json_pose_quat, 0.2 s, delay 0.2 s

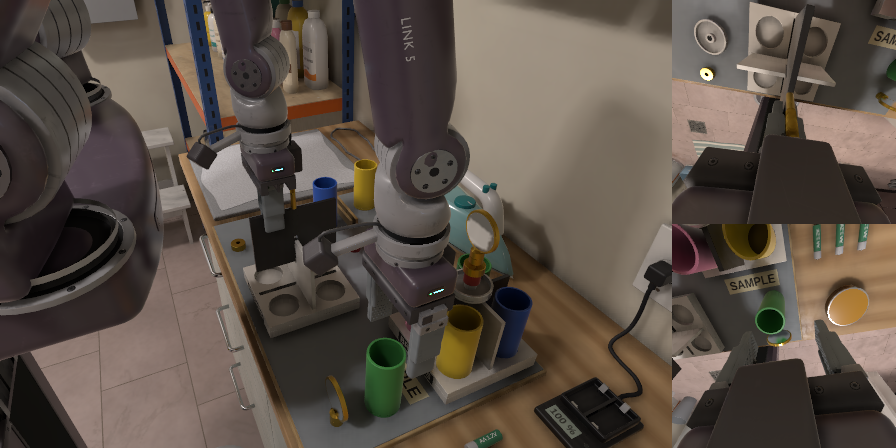R 355 -260 1048, 0 1 -100, 0 -100 -1, 75. L 296 3 1055, -1 0 -100, 0 -100 0, 5. Base. Camera 152 -543 1439, 34 74 -58, 91 -42 -1
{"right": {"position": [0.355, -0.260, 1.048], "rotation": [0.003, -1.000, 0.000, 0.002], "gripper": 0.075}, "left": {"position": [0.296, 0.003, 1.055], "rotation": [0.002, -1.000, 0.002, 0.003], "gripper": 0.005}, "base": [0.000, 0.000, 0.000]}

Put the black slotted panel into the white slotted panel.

{"left": {"position": [0.295, 0.003, 1.042], "rotation": [0.001, -1.000, 0.002, 0.001], "gripper": 0.000}}
